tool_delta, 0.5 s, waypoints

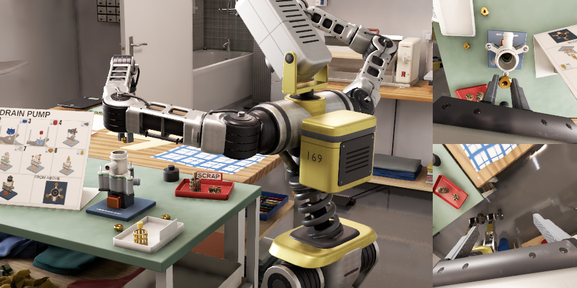R 256 345 2044, 0 100 0, 74 0 68, 110. L -262 490 1785, 0 100 -1, -80 1 60, 25. Base. Camera 704, 0 27 96, 100 0 0

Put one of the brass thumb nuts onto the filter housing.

R500500500 L476506510500499456475 B500500500
